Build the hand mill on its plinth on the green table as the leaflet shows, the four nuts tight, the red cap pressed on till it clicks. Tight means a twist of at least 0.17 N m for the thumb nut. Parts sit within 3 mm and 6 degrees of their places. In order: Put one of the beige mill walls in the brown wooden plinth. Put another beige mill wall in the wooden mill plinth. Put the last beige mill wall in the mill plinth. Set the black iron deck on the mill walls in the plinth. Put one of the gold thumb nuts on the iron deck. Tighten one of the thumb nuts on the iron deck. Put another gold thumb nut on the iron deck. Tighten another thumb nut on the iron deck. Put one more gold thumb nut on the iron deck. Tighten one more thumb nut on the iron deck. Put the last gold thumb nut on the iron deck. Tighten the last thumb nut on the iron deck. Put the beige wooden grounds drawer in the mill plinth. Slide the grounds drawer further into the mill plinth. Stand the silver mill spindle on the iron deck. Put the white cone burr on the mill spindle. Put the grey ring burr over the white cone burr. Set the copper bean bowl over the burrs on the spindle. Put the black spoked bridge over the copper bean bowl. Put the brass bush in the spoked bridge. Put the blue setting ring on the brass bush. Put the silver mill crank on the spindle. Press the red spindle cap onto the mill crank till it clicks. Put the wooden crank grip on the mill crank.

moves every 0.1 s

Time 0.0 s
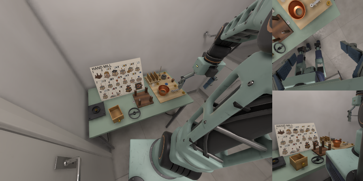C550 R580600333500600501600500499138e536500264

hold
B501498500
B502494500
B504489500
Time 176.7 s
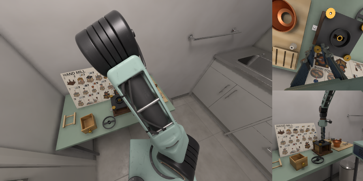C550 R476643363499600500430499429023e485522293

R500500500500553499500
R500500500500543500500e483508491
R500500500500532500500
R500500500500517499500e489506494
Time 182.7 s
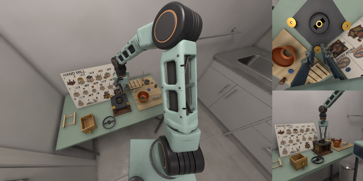C550 R475643363501600500403501524022e522520312

R499500500500556500500
R499500500501555500500
R499500501501556500500
R499500501500556500500
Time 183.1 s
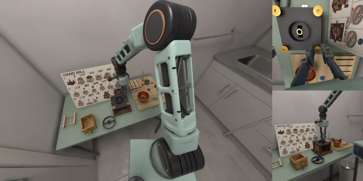C550 R475643363501600500453500588022e516519309

R499500501500556500500
R499500501501555500500
R500500501501555500500
R500500501501556500500
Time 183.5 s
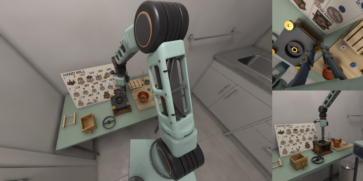C550 R475643363500600500534500594022e510518306

R500500501501555500500e483499490
R500500501501555500500
R500500501501556500500
R500500501501556500500
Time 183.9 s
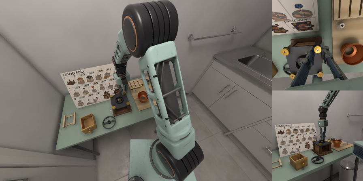C550 R475643363500600500593500538022e504517302

R501500501501556500500
R501500501501555500500
R501500501501556499500
R501500500500556499500
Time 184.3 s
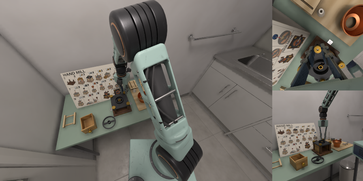C550 R476643363500600500594500466022e498518299

R501500500500555500500
R501500500500555500500
R501500500500556499500
R501500500500557499500
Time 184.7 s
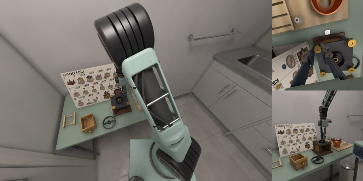C550 R476643363500600500529500404022e492519296

R500500500501556499500
R500500500501556499500
R500500500500556500500
R500500500500556500500
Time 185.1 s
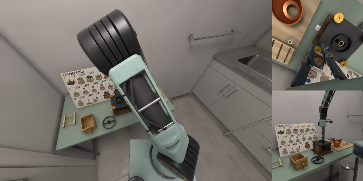C550 R476643363499600500447500415022e486521293

R500500499500556500500e480509490
R500500500500554499500
R500499500500544499500
R500499500500531500500
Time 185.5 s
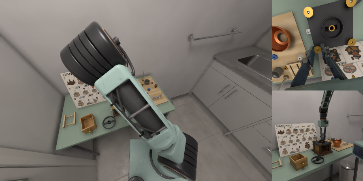C550 R476643363499600500405499470022e478525290

R500499500501517500500
hold
hold
R500499500500500500514
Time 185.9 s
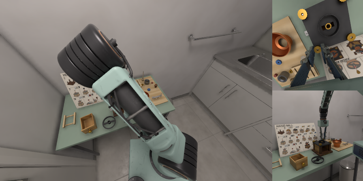C550 R476643363499600500402499480022e477526289

hold
hold
hold
R500501500500498499500
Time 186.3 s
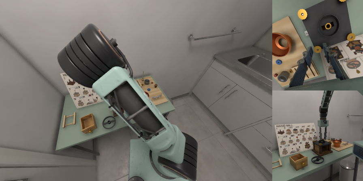C550 R476643363499600500402499480036e477526289

R500501500500489500500
R500500499500476500500
R501500500500462500500
R501500500500451500500
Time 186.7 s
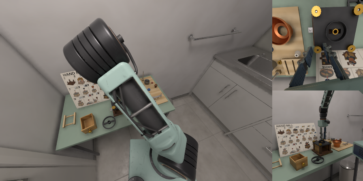C550 R476643363500600500415500448036e480524290

R500500501500445500500
R500500500500444500500
R500500501500444500500
R501500500500444500500
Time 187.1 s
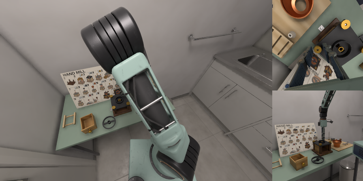C550 R476643363500600501492501400036e487521294

R500499501500444500500
R500500500499445500500
R500500500499445500500
R500500501500444500500
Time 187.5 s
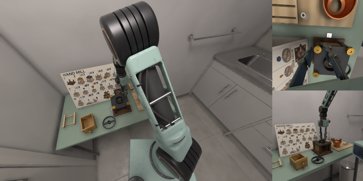C550 R476643363500600500561500420036e494519297

R500500501500445500500
R499500500500444500500
R499500500500444500500
R499500500500444500500
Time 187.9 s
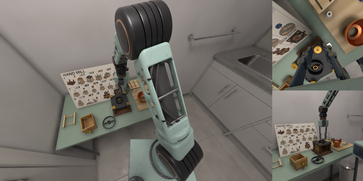C550 R475643363500600501600500502036e501518300

R500500500500444500500e510499506
R500500500500444500500
R499500499500444500500
R500500500500445499500
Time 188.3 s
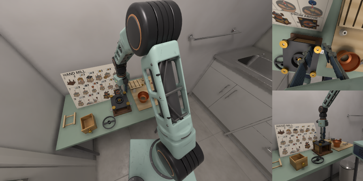C550 R475643363500600501565499576036e506517303

R500500500500444499500
R499500500499445500500
R500500499499444500500
R500500499500445500500
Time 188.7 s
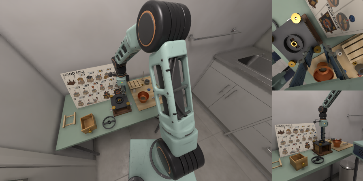C550 R475643363500600500487500599036e512518306

R500500499500445500500
R500500500500444500500
R501500500500444500500
R501501499500445500500
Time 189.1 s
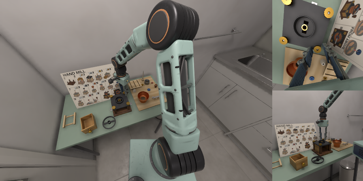C550 R475643363500600501418500557036e518519310

R500501499500444500500
R500500500500446500500
R501500500500456500500
R500500500500468500500e506503504
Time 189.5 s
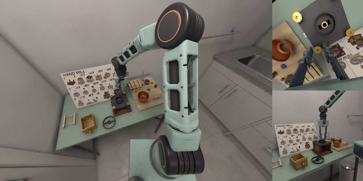C550 R476644362500600501401501488036e525521313

R500500500500483500500
R500500500500495500464
hold
R500500500
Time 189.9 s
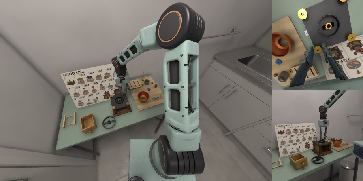C550 R476643362500600501402501479024e525521314

hold
hold
hold
R500500500500502500500
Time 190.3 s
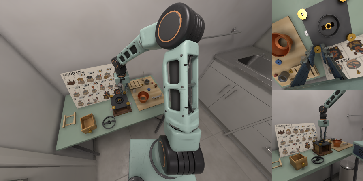C550 R476643362501600501402501479022e525521314

R500500500500511500500
R500500500500523500500
R499500500500537500500
R499500500500548500500
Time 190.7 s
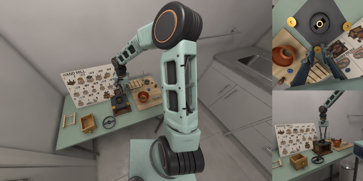C550 R476643362501600501402500521022e522520312

R499500500500552500500
R499500500500553500500
R499500501500553500500
R499500501500554500500
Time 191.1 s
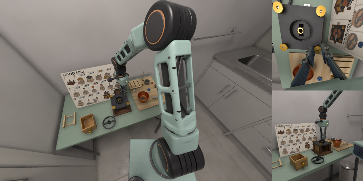C550 R475643363501600500447500585022e516519309

R499500501500554500500
R499500501501553500500
R500500501501553500500
R500500501501553500500
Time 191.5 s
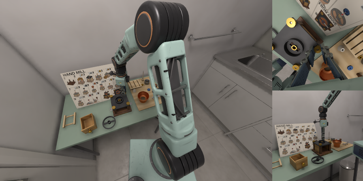C550 R475643363500600500524500597022e511518306

R500500501501553500500
R500500501501553500500
R500499501501553500500
R500499501501553500500
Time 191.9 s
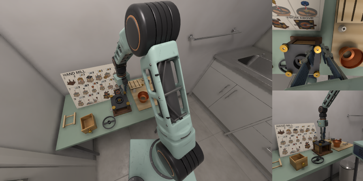C550 R475643363500600500581500558022e505518303

R500499501501553500500
R500499501501554500500
R501499501501554500500
R501499501501554500500e483501490
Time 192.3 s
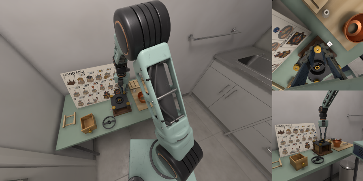C550 R476643363500600500596500473022e500518300

R501499501501553500500
R501499500501554500500
R501499500501554499500
R501499500500554499500
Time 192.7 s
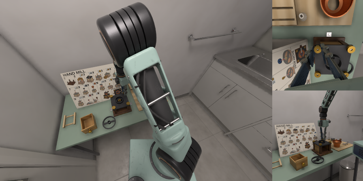C550 R476643363500600500555501417022e493519297

R501499500500553500500
R500499500500553500500
R500499500500554500500
R500499500500554499500
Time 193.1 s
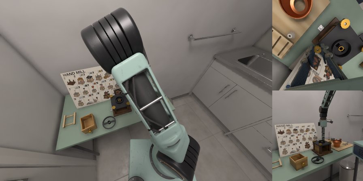C550 R476643363499600500468500405022e487521294

R500499500500554499500
R500499500500551500500
R500499500501542500500
R500499500501532500500
